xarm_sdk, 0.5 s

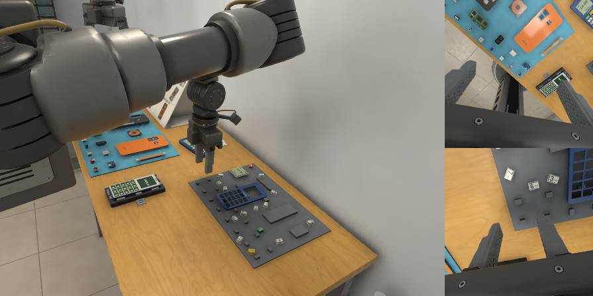R 483 -54 917, -1 0 -100, -17 -98 0, 47. L 381 264 1173, 0 0 -100, 39 -92 0, 110. Base. Camera 48 -606 1384, 58 64 -51, 76 -65 5
right.set_servo_cartesian([483.5, -54.2, 917.2, -180.0, 0.4, -10.0])
right.set_gripper_position(363)
left.set_servo_cartesian([381.1, 263.9, 1172.9, -179.9, 0.0, 22.7])
left.set_gripper_position(850)
base.move(0.0, 0.0, 0.0)

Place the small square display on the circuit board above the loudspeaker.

right.set_servo_cartesian([584.2, -85.7, 896.6, -180.0, 0.1, -10.0])
left.set_servo_cartesian([381.1, 264.1, 1172.5, -179.9, 0.1, 22.7])
base.move(0.1, 0.0, 0.0)
